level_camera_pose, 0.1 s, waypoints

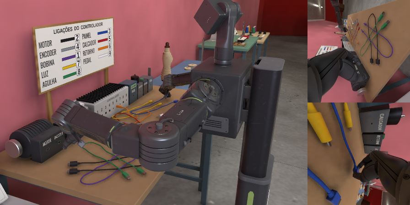R 102 625 1936, 46 71 54, -75 -2 66, 2, tips 13 29 104, 13 50 105, 5 38 53, -8 35 48, -18 34 43. L -262 484 964, -51 82 27, -47 0 -88, 17, tips 13 -18 105, 13 -60 106, 6 -36 62, -8 -33 56, -18 -33 50. Base. Camera 652, 1 33 94, 100 -2 0
R526656734546571554425498566002t500500500i500500500m500500500r500500500l500500500 L434621491449582527453500412017t500500500i500500500m500500500r500500500l500500500 B500500500

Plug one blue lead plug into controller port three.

R523641729546571554425498566000t502512496i503486495r499501499l500501499 L434621491449581528452500412018i500501500m500500499 B500501500
